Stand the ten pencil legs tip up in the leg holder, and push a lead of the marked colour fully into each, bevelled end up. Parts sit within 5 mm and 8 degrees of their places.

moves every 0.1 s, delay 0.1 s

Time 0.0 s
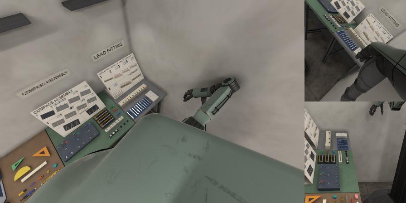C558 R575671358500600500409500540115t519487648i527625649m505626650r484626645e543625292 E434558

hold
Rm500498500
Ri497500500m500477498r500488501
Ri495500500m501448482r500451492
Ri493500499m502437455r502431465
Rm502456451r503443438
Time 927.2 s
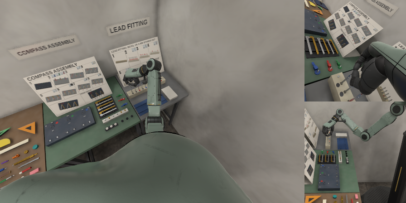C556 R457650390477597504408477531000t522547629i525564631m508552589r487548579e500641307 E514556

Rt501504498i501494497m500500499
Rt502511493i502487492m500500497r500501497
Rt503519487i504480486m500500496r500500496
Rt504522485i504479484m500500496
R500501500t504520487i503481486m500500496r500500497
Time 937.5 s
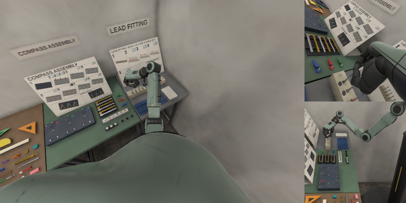C556 R456654391477597505408476530000t521550627i526561629m508554576r486552567e500642307 E514556

hold
hold
R500513501
hold
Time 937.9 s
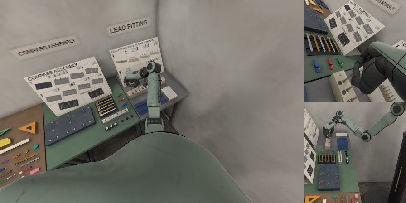C556 R456654391477597505408476530000t521550627i526561629m508554576r486552567e500642307 E514556

hold
R499510500
R497506499
R496505499
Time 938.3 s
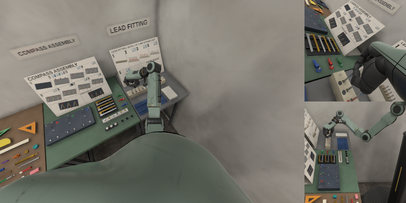C556 R456654391477597504408477531000t521550627i526561629m508554576r486552567e500642307 E514556

R496504499
R496504499
R497505499
R499507500
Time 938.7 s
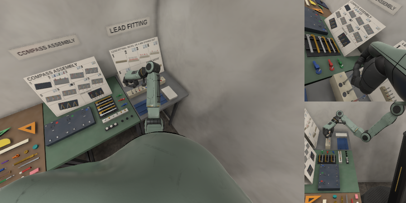C556 R455654390477597504408477531000t521550627i526561630m508554576r486552567e499642306 E514556

R500508500
R500510500
R500511500
R500512500
hold
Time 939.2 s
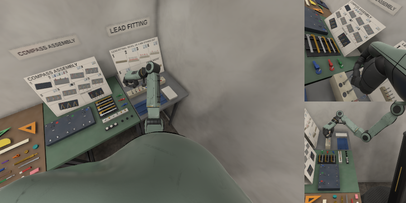C556 R455654390477597505408476530000t521550627i526561629m508554576r486552567e499642306 E514556

R500513500
hold
R501513501
R502513502
R503513502
R503513502
hold
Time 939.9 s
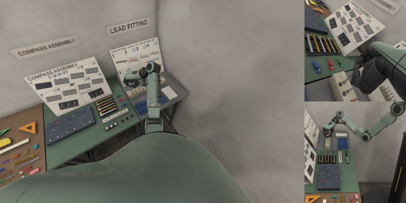C556 R456654391477597505408476530000t521550627i526561629m508554576r486552567e499642307 E514556

R502513501
hold
hold
R500513501
